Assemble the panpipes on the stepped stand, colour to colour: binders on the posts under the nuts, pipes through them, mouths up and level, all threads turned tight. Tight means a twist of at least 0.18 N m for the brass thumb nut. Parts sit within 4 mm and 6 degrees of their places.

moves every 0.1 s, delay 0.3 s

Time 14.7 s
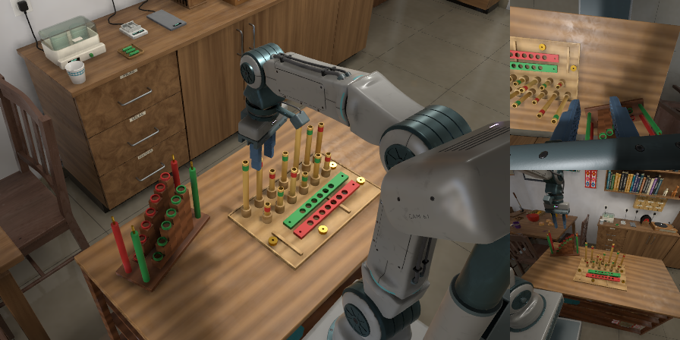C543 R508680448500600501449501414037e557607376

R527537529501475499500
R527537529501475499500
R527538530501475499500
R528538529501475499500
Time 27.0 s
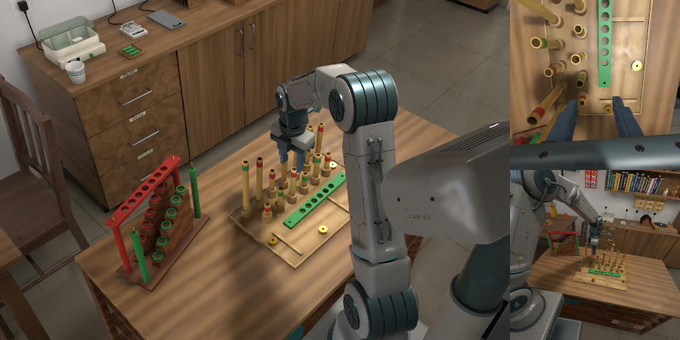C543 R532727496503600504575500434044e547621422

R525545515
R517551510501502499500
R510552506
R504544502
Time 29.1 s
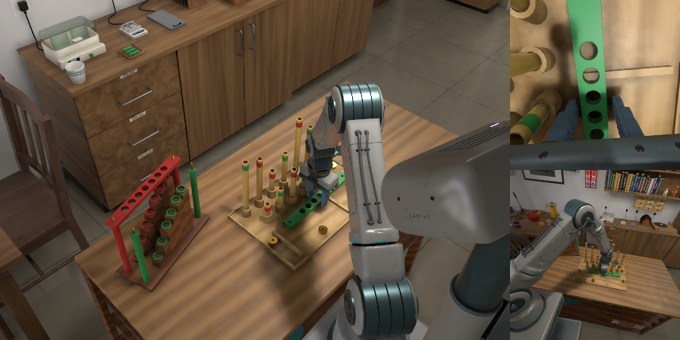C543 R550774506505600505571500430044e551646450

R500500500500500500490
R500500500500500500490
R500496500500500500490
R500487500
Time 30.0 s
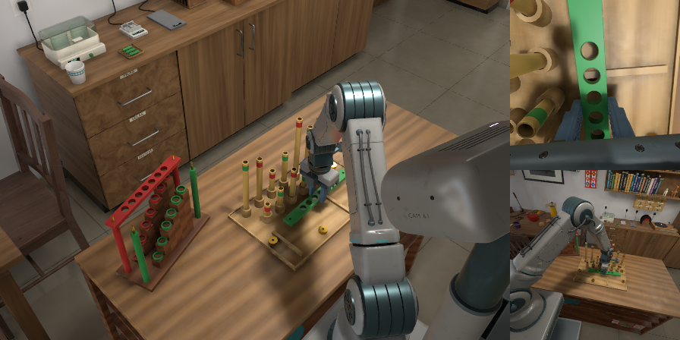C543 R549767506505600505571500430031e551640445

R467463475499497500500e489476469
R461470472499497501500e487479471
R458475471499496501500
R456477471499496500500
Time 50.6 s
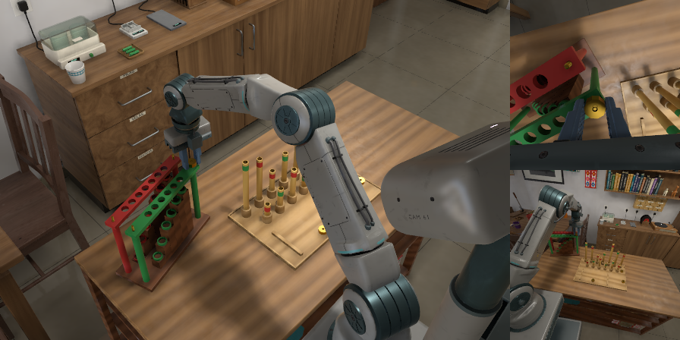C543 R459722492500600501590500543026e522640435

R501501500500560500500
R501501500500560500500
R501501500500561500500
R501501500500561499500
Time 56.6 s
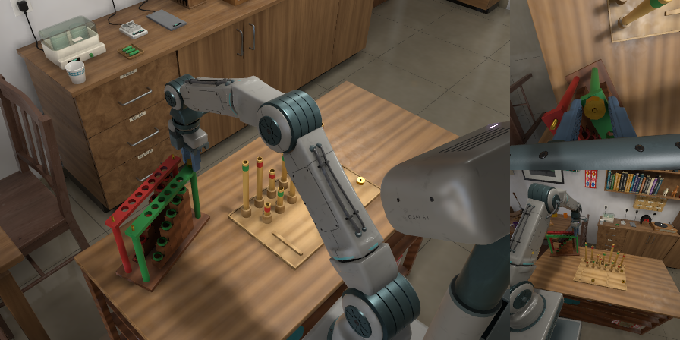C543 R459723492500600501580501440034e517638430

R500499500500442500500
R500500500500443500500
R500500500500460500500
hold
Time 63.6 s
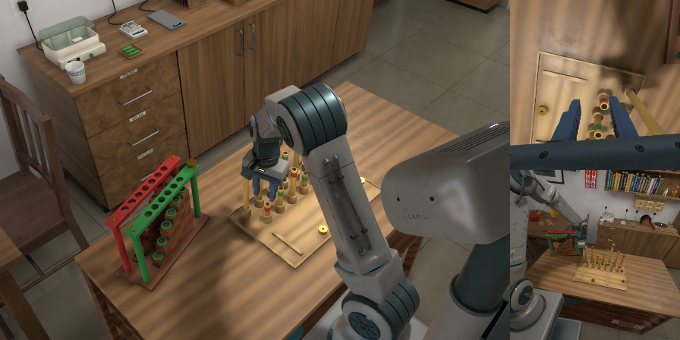C543 R513739475500600501403500526036e527621412

R549523504500456500500
R547525505500463500500
R542530506500473500500
R533534505500481500500
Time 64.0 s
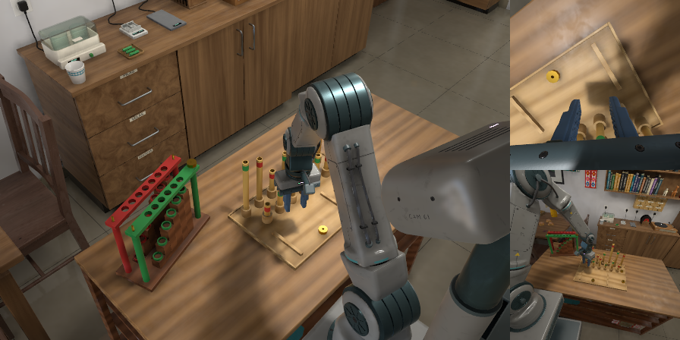C543 R534749475500600500412500453036e540622421

R519531503500490500500
R507524501501496500500
R501513500
hold
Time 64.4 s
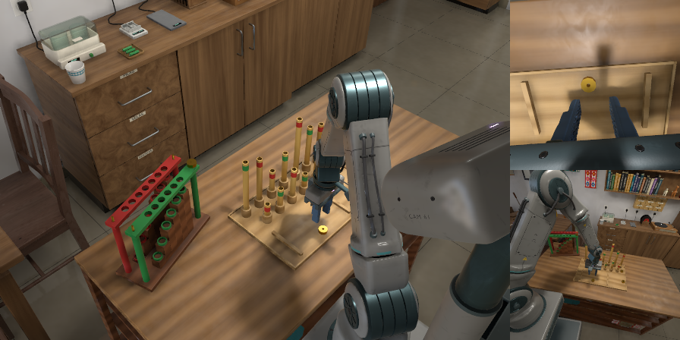C543 R551763477500600500435500424036e549629433

hold
R500501500
R499507500
R499514500
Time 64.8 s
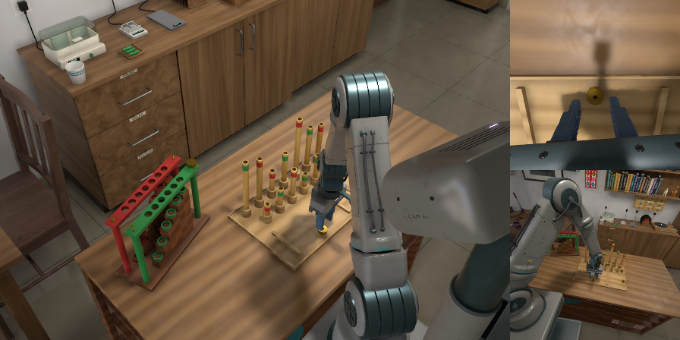C543 R551767478500600501435501424036e549630435

R500517500
R500518500
R500513500
R500509500500500500464
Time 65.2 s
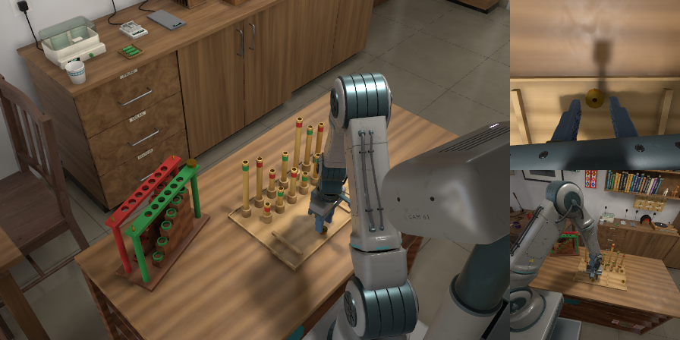C543 R551772478500600501435501424036e549634439

hold
hold
hold
R500499500
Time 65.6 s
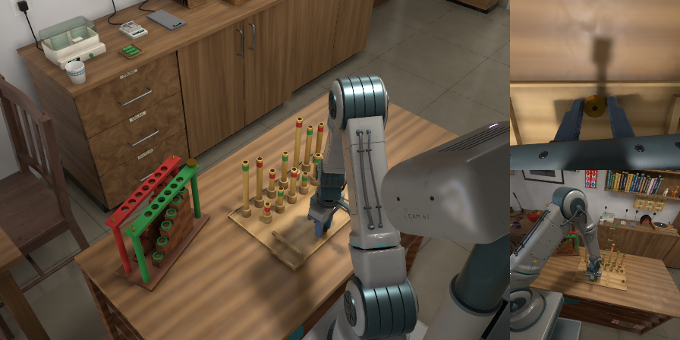C543 R551776477500600501435501424026e549636442

R500490500
R499479500500499499500
R497464500500496499500
R492455499500491500500
R484452499500486500500
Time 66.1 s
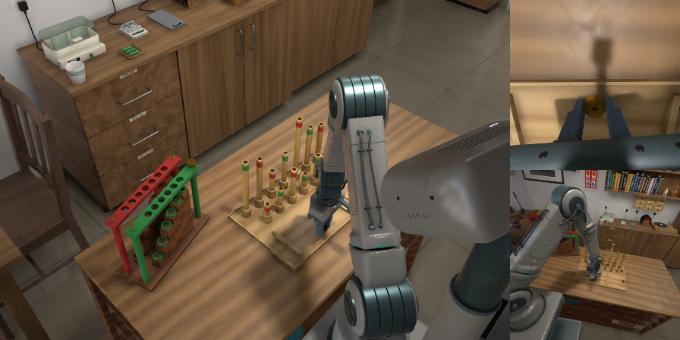C543 R551772478500600501436501423026e549634439

R475455498500481500500
R463462498500475500500
R456470497499469500500
R453476498500463500500
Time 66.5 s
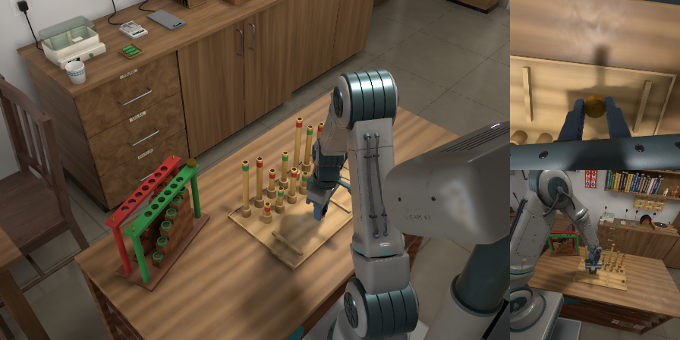C543 R542750477500600502456502410026e548623425

R451478500500459500500e490496490
R450479501500455500500
R449480503500453500500
R450480505500452501500
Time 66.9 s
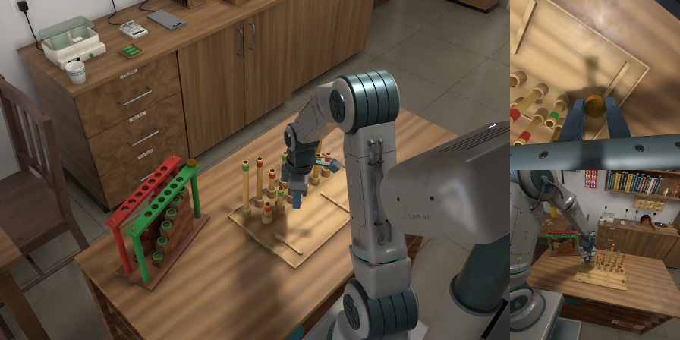C543 R525741476500600501502501400026e545619418

R451480507500452501500
R451480509500452500500
R451480510500451500500
R451480512500451500500
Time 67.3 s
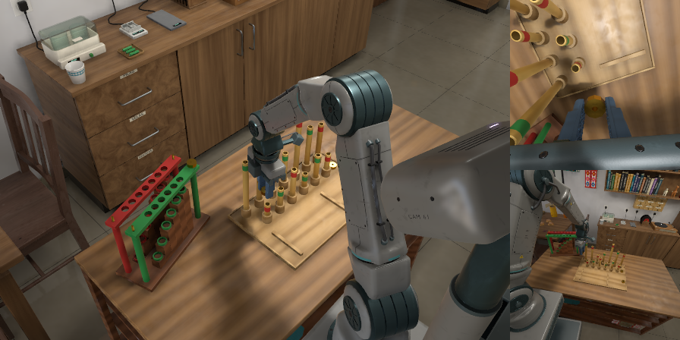C543 R501731479499600501572501431026e542620419

R452480514500452500500
R452480515500454500500
R452480517500456501500
R454479519500460501500
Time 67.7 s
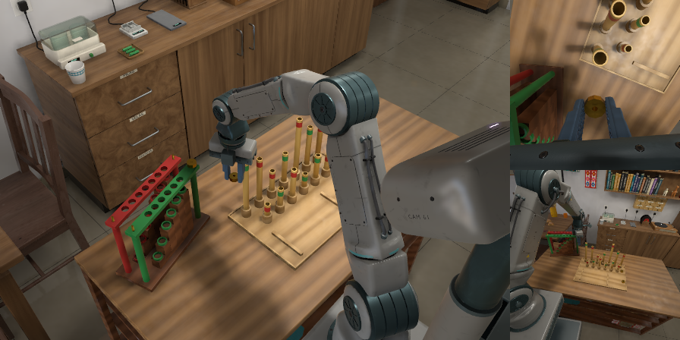C543 R483724483500600501599500486026e537626426

R455480520500465500500
R454480520500471500500
R455483521501476500500
R463492519501482500500
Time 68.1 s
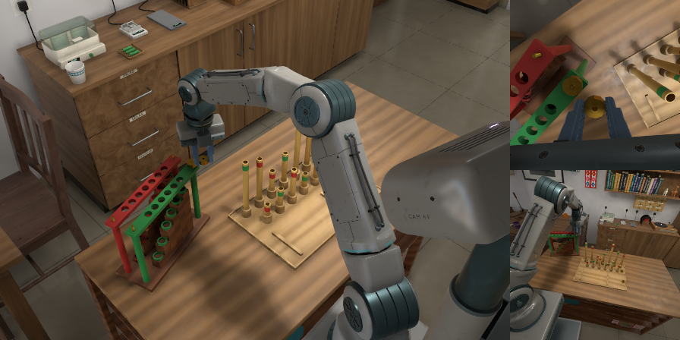C543 R463715491499600500590500544026e528637435

R473504514500488500500
R485515508500494501500
R494519503
R500513501
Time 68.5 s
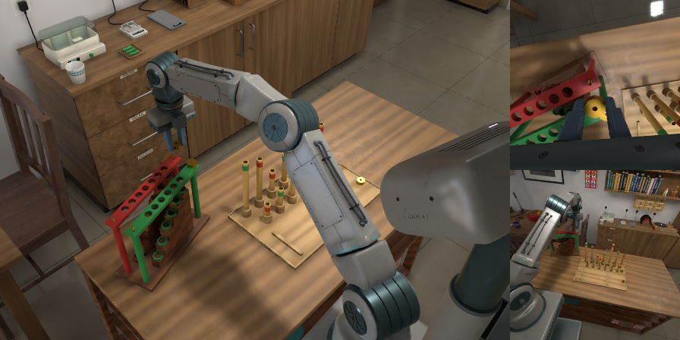C543 R447712498500600500574500567026e514652441

R501505501500500500500
hold
R500499500
hold
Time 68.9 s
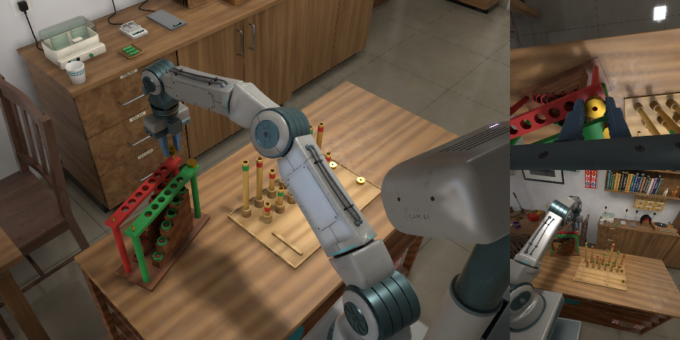C543 R446717499499600500572500569026e513655442

hold
R500501500
R501503500
R501505499
R501505499
R501506499
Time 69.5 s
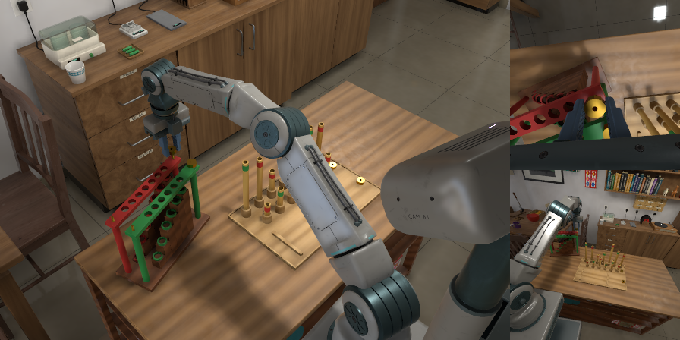C543 R446718499500600500572500569026e513655442

R500506500
R500506500
R500506500
R500505500
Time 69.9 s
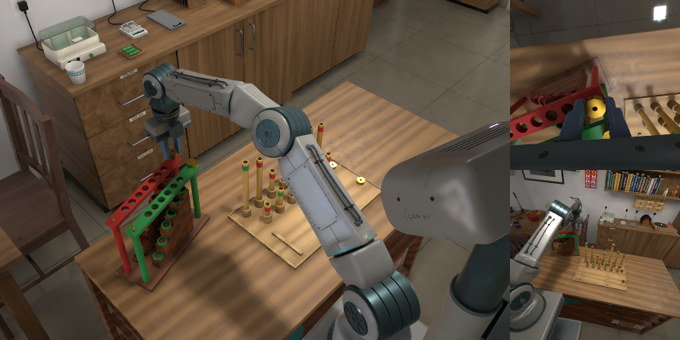C543 R446720499499600500573500569026e514655443

R500504499
hold
hold
R500502499500524500500
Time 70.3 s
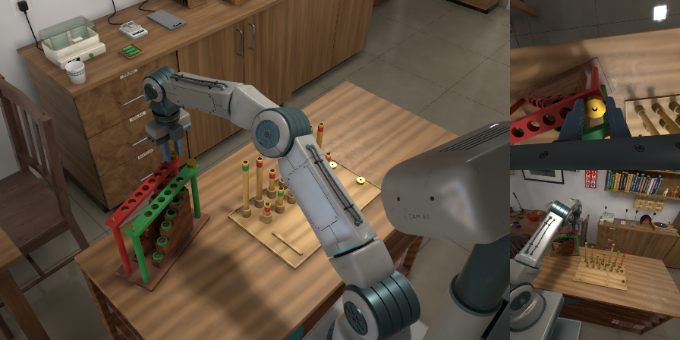C543 R446722499499600500573500569026e514655443

R500501499500548500500
R500501499500559500500
R500501499500561500500
R500501499500561500500
R500501499500560500500
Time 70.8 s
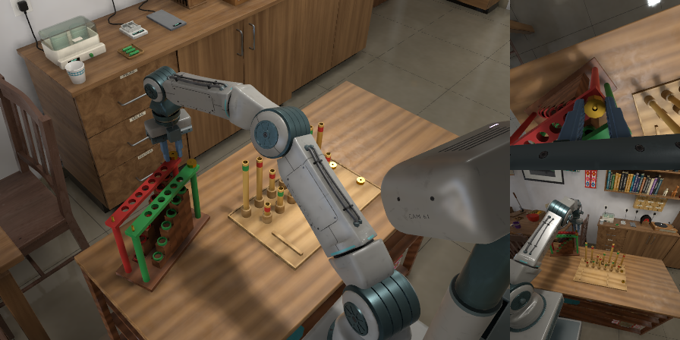C543 R446722499499600501595501532026e512654441

R500501499500560500500
R501501499500561500500
R501501499500561500500
R501501499500560500500
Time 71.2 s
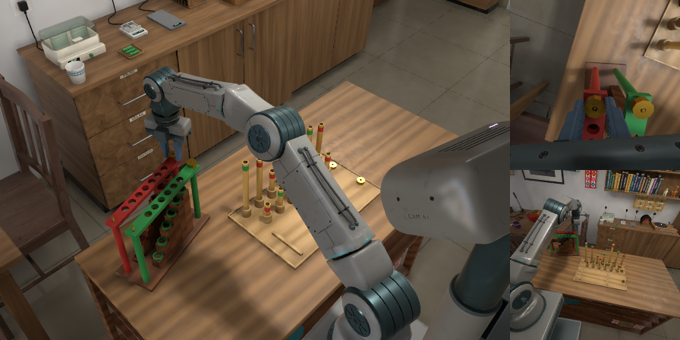C543 R446722499499600501585501447026e509653438

R501501499499560500500
R501501499499561500500
R501501498500561499500
R501501498499560499500
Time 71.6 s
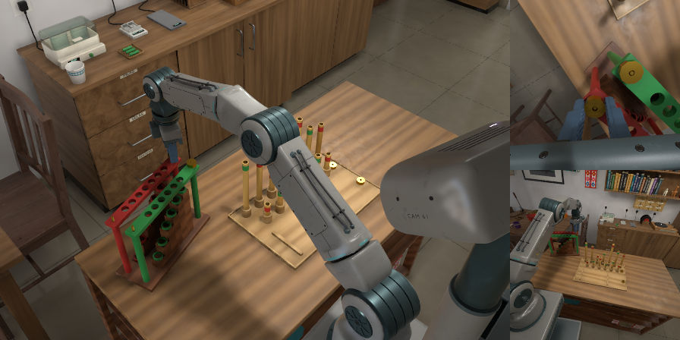C543 R446722499499600501514501401026e506652435

R501501498499560500500
R501501498500561500500
R501502498499561500500
R501502498499560500500
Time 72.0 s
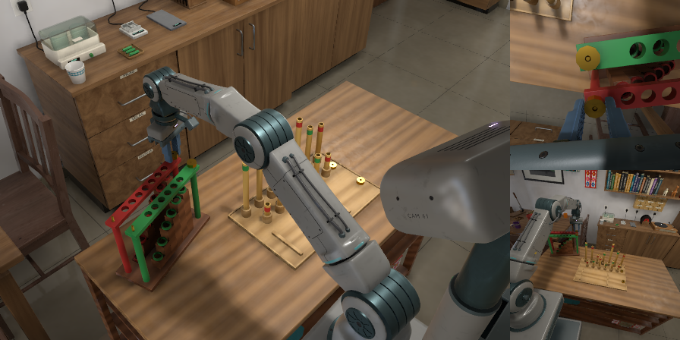C543 R446722499499600501433500426026e503652432

R501502498499560499500
R501502498499561500500
R501502498499561500500
R500502498499560500500
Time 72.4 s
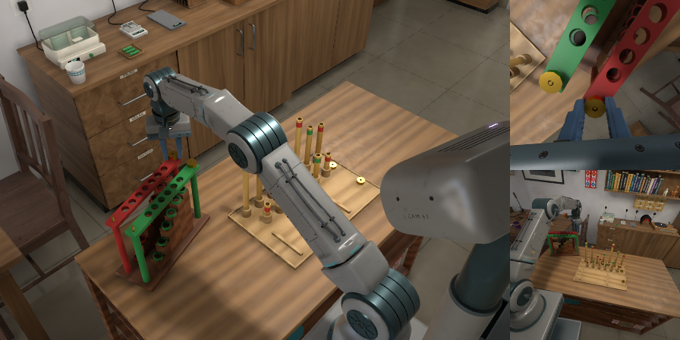C543 R446722499499600501401499515026e500653430

R500502498500560499500
R500502498499561499500
R500502498499561500500
R500502498500560500500
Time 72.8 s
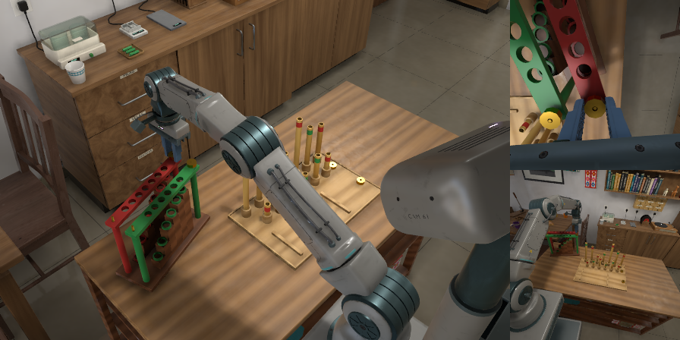C543 R446722499499600501440499580026e497654427

R500502499500560499500
R500502499500557499500
R500502499500542500500
R500502499500525500500
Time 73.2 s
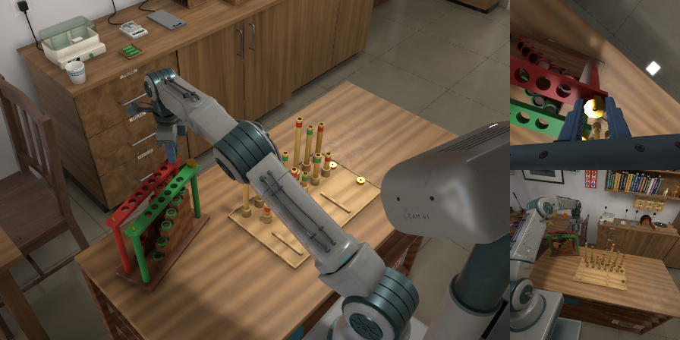C543 R446722499499600501533500594026e494655425

R500502499500515500500
R500502499499513500500
R500502499499513500500
R501503499499514499500e493507495
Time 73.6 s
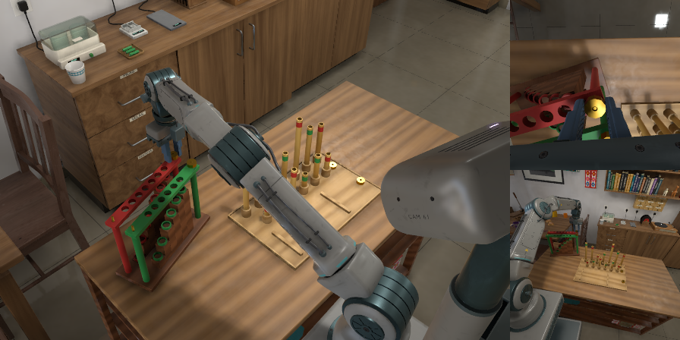C543 R446722499499600501571500571026e493656424

R502503499499514499500
R502504500499514499500
R502503500500512499500
R501502499500507499500
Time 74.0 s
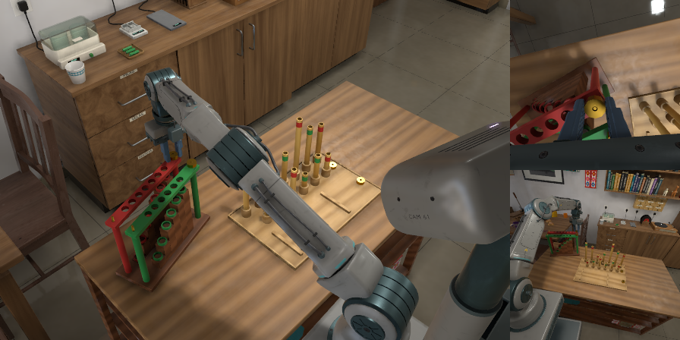C543 R446722499499600501583500555026e490658422

hold
hold
hold
R500500500500500500500
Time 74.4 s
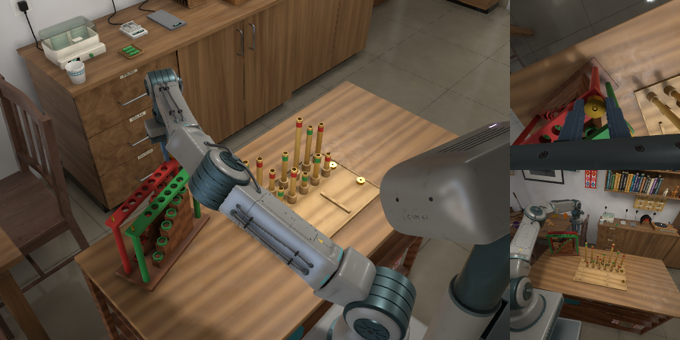C543 R446722499499600500589501545026e483666418

hold
hold
hold
R501500500500500500510
